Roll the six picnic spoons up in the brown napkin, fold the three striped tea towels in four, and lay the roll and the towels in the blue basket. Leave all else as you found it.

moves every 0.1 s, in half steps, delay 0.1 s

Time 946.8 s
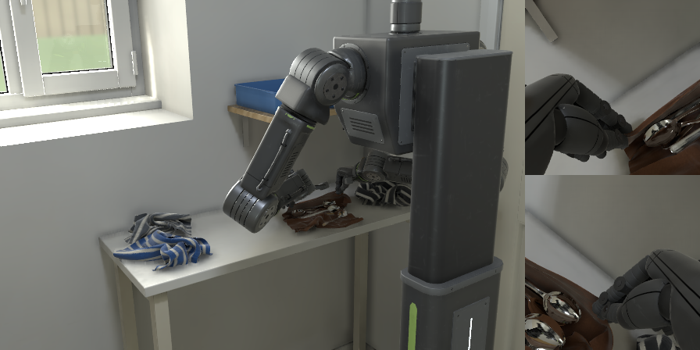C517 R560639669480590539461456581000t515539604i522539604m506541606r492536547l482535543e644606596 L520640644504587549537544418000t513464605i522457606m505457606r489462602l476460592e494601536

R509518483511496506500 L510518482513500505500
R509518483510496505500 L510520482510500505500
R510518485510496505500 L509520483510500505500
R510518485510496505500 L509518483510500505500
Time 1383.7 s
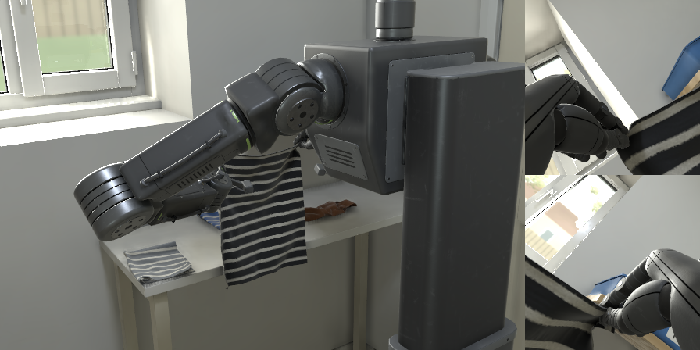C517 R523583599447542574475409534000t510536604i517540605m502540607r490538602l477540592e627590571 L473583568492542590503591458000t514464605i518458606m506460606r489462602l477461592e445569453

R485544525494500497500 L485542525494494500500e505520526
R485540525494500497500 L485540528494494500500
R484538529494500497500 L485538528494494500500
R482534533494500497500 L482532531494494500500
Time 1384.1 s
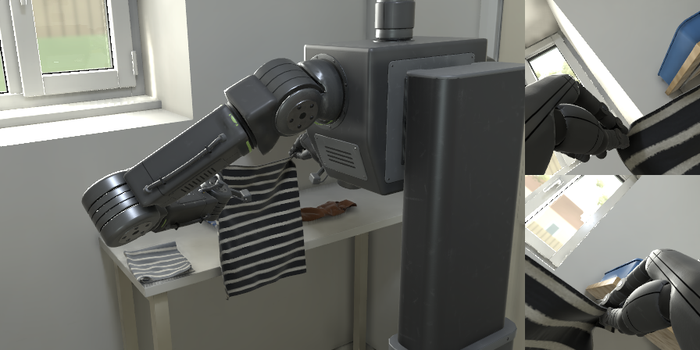C517 R520591603448545572473411537000t510536604i517540605m501540607r490538602l477540592e625591571 L470591572489545589506589455000t514464605i518458606m506461606r489462602l477461592e446573457

R479530536 L481528535494496500500
R478526538497500497500 L478526538
R478522538497500497500 L476524539496498498500
R476522539497500497500e474494516 L476522539496498498500
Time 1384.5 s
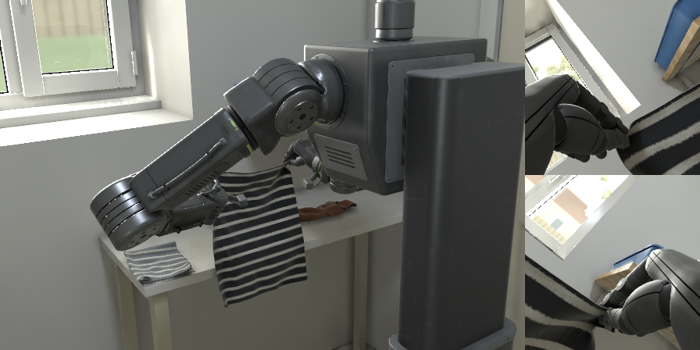C517 R516597609449548571472412539000t510536604i517540605m501540607r490538602l477540592e621591572 L467596579487548587507588453000t514464605i518458606m506461606r489462602l477461592e448576462

R476522539496500498500 L478522540494498500500
R478522540496500498500 L478522540
R478522540496500498500 L476522542496498501500
R478520540497500497500 L475522540496496501500
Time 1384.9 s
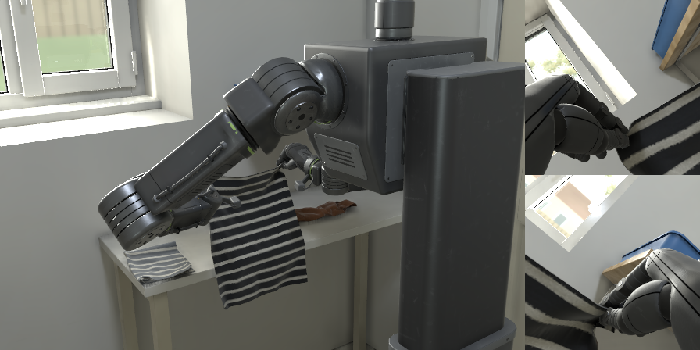C517 R512601616449550570471413541000t510536604i517540605m501540607r490538602l477540592e616591575 L462601586487550586508587451000t514464605i518458606m506461606r489462602l477461592e449579468

R478522540497500497500 L476522539496496498500
R475520540497500497500 L476520539e506506541
R475520540496500498500 L475520540497498500500
R475518540 L476518542497498500500
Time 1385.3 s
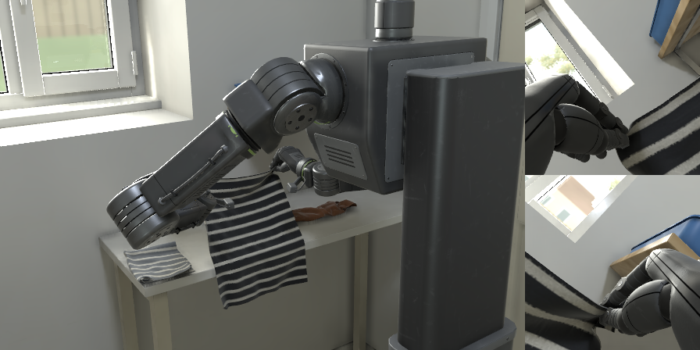C517 R507605624450552569469415542000t510536604i517540605m501540607r490538602l477540592e611591576 L458605593486552584509585449000t514464605i518458606m506461606r489462602l477461592e450581474

R476516542499498499500 L473516542
R476516542499498499500 L476516542497500500500
R475516543499498499500 L475516540497500500500
R475516543 L475516543
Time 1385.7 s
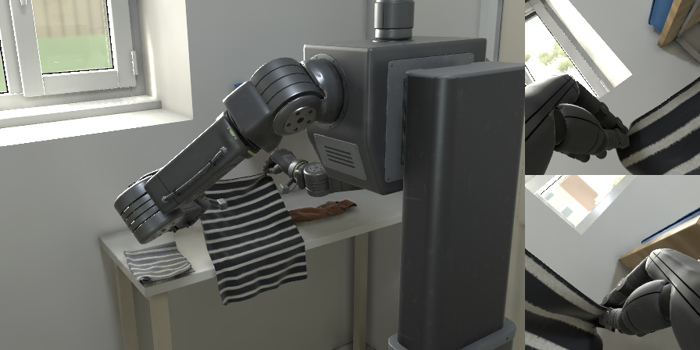C517 R502608631450553568468415543000t510536604i517540605m501540607r490538602l477540592e605591578 L453608601485553584509585448000t514464605i518458606m506461606r489462602l477461592e452582481

R478514540499498499500 L475514540
R484508526 L484508529
hold
hold
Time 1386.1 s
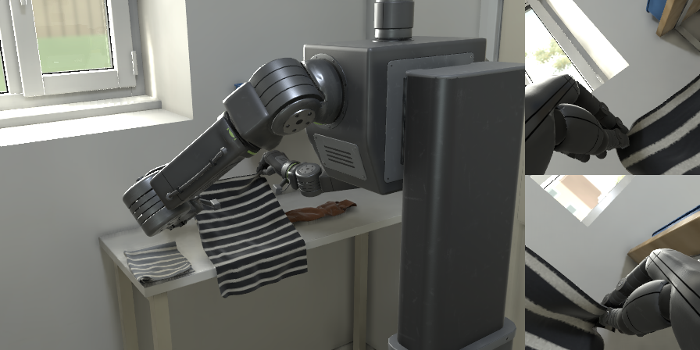C517 R498611638450554567467416543000t510536604i517540605m501540607r490538602l477540592e599590579 L449611608486554583509584447000t514464605i518458606m506461606r489462602l477461592e454582489

R503498497
hold
hold
hold
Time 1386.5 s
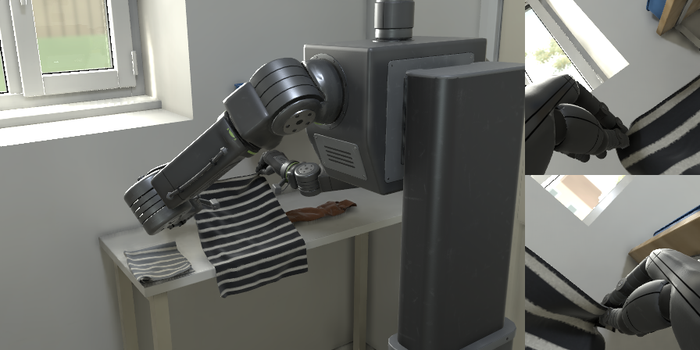C517 R498611639450554567467416543000t510536604i517540605m501540607r490538602l477540592e598589579 L448611608485554583509584447000t514464605i518458606m506461606r489462602l477461592e454581489

hold
hold
hold
hold
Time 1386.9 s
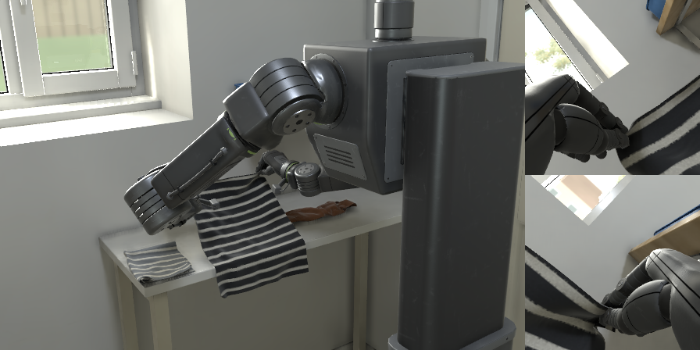C517 R498611639450555567467416543000t510536604i517540605m501540607r490538602l477540592e598589579 L448611608485554583509584447000t514464605i518458606m506461606r489462602l477461592e454581489

hold
hold
hold
hold
